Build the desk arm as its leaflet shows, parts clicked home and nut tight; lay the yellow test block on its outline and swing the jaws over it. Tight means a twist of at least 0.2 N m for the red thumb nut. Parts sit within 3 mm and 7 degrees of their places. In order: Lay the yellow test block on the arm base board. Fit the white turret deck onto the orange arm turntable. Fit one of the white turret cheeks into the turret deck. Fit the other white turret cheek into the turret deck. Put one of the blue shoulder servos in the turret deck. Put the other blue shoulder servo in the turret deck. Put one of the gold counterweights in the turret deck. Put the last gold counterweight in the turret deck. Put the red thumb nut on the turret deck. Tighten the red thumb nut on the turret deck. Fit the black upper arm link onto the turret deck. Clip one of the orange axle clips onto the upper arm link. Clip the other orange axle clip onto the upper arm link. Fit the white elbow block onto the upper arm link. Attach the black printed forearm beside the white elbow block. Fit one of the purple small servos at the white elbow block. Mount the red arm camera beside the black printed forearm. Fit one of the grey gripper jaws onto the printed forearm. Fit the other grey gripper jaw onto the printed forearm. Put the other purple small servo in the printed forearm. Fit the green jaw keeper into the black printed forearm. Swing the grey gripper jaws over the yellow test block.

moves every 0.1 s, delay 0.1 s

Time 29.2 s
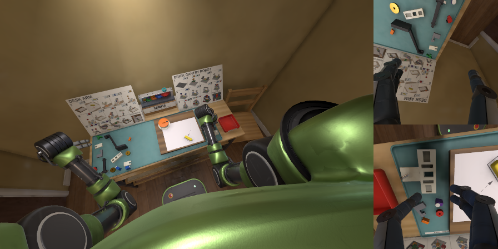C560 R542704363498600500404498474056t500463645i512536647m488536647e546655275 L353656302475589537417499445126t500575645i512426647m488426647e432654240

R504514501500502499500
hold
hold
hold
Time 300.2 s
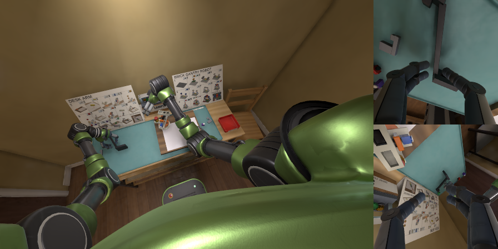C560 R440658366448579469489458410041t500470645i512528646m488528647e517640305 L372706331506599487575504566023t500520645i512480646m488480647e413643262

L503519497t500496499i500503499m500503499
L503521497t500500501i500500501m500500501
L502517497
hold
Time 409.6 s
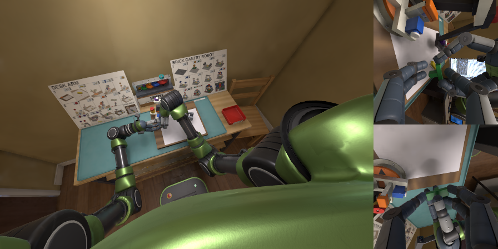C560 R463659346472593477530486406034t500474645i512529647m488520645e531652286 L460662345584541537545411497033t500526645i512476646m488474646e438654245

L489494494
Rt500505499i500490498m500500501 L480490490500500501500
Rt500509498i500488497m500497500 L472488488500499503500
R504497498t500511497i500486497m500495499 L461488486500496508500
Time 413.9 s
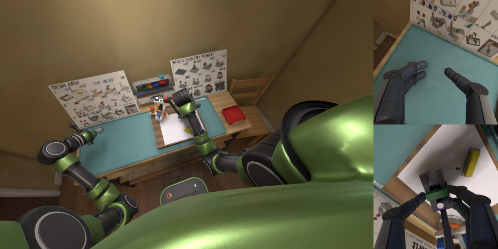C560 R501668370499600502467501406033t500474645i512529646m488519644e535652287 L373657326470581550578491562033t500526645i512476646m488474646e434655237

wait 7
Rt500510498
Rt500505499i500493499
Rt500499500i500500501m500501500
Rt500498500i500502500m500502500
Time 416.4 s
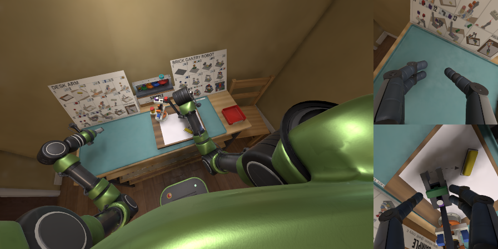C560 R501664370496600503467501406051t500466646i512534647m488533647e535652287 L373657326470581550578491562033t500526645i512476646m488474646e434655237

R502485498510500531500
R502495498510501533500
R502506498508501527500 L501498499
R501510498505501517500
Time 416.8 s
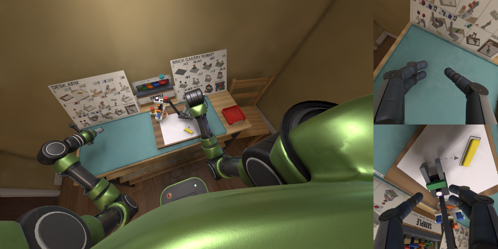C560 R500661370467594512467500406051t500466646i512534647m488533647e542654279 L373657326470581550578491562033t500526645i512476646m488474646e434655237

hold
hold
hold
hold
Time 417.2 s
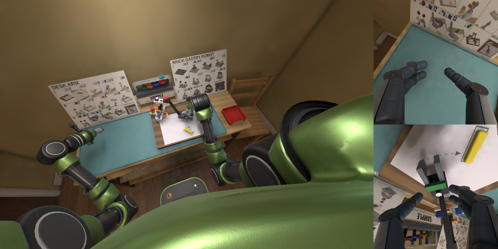C560 R500664370460591514466500406051t500466646i512534647m488533647e544655275 L373657326470581550578491562033t500526645i512476646m488474646e434655237

hold
R501504499
R500509500
R500513500
R500514499
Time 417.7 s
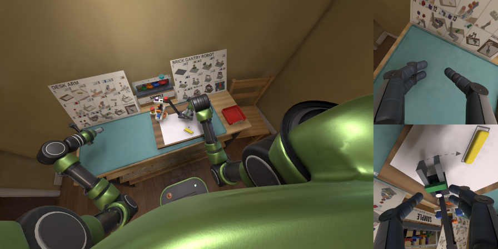C560 R500665370460591514466500406051t500466646i512534647m488533647e545655275 L373657326470581550578491562033t500526645i512476646m488474646e434655237

R500510496500502500500
R500506493500504500500
R499502488500507500500
R498501483500510500500
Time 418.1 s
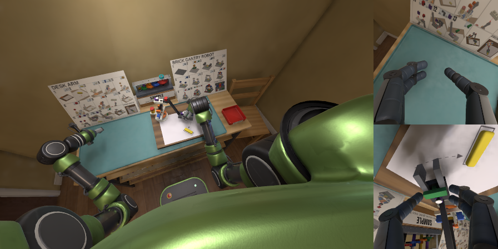C560 R500668369460591515464500407051t500466646i512534647m488533647e546655272 L373657326470581550578491562033t500526645i512476646m488474646e434655237

R495500476500514500500
R493500471500518500500
R490499468500521500500t500500499
R489499467500522500500
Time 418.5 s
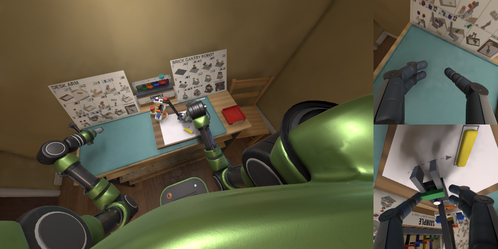C560 R498669363463591520453500412051t500466646i512534647m488533647e547656268 L373657326470581550578491562033t500526645i512476646m488474646e434655237

R488499470500521500500
R489499474500518500500
R490499480500514500500
R492499485500510500500
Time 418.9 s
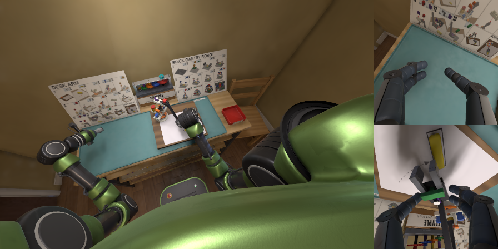C560 R495669355468591528434500425052t500465645i512534647m488533647e549656264 L373657326470581550578491562033t500526645i512476646m488474646e434655237

R494499489500507500500t500501500
R496500492500505500500
hold
R499500497499502500500
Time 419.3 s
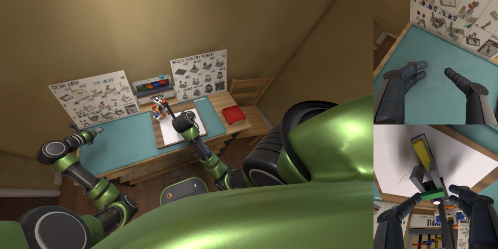C560 R492668350471591531427500432052t500465645i512534647m488533647e549656264 L373657326470581550578491562033t500526645i512476646m488474646e434655237

Rt500501501
hold
hold
hold
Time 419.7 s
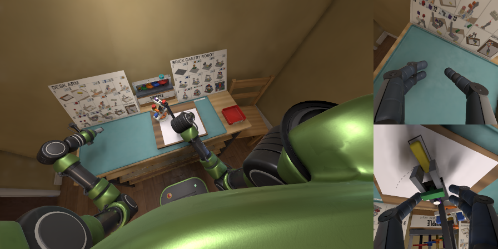C560 R492669350472591531426500433051t500465646i512534647m488533647e548656265 L373657326470581550578491562033t500526645i512476646m488474646e434655237

hold
R501499499
R502495500t500501499
R504487503
R506479507
R509472510
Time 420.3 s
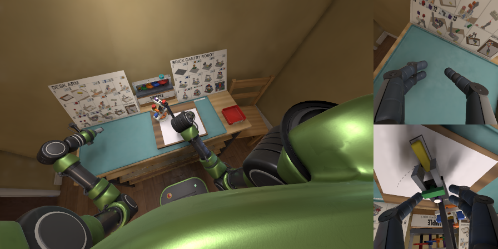C560 R493666351472591531426500433050t500466645i512534647m488533647e547656266 L373657326470581550578491562033t500526645i512476646m488474646e434655237

R520473514501503500500t500499500
R537478519501508500500
R556488524501514501500t500491500i500508500m500508500
R571496527501520501500t500488500i500511500m500512500
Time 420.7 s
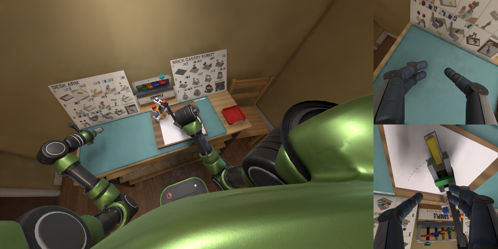C560 R500659355473591532423500436051t500465645i512534647m488534647e546656269 L373657326470581550578491562033t500526645i512476646m488474646e434655237

R581503529501525501500t500493500i500507500m500507500
R585506530502529500500t500489500i500511500m500511500
R587508530502531500500t500494500i500506500m500506500
R588508530502531499500t500487500i500513500m500513500
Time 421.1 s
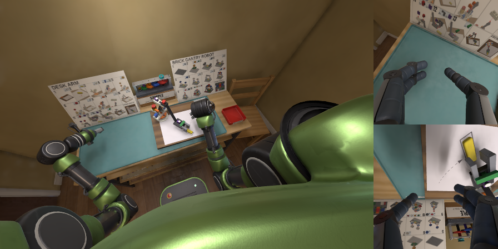C560 R527660366482590540408499461079t500451645i512547647m488547647e547656269 L373657326470581550578491562033t500526645i512476646m488474646e434655237

R587508530502530499500t500495500i500506500m500506500
R587508530502528499500t500489500i500512500m500512500
R578507527501523499500t500484500i500516500m500516500
R565505522501518499500t500484501i500515501m500515501
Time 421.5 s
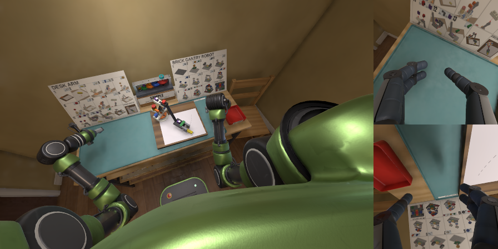C560 R550662375493589544401499487099t500442646i512558647m488558647e547655272 L373657326470581550578491562033t500526645i512476646m488474646e434655237

R546504515501512499500t500488500i500513499m500513499
Rt500493499
R512501503
hold
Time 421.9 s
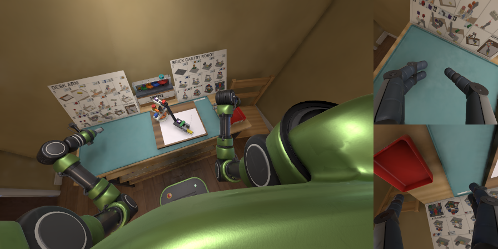C560 R564664379499589545400500499126t500425645i512573647m488573647e548655278 L373657326470581550578491562033t500526645i512476646m488474646e434655237

hold
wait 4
R499499499
hold
hold
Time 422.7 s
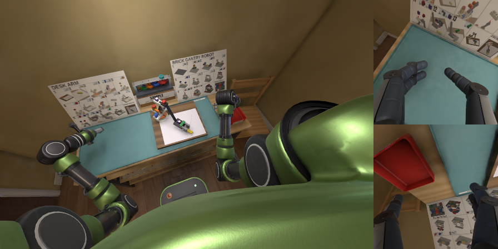C560 R565664380500589546400500500126t500425645i512574647m488574646e548655278 L373657326470581550578491562033t500526645i512476646m488474646e434655237

hold
hold
hold
hold
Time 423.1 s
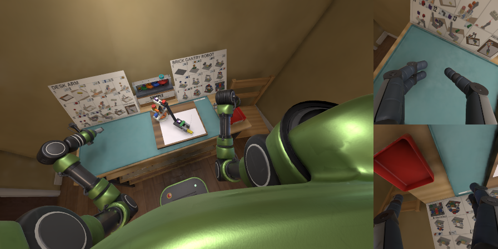C560 R564664380500589546400500500126t500425645i512574647m488574646e548655278 L373657326470581550578491562033t500526645i512476646m488474646e434655237

hold
hold
hold
hold
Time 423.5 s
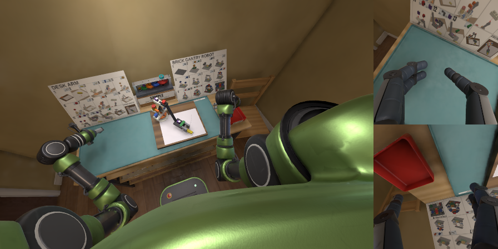C560 R564664380500589546400500500126t500425645i512574647m488574646e548655278 L373657326470581550578491562033t500526645i512476646m488474646e434655237

done
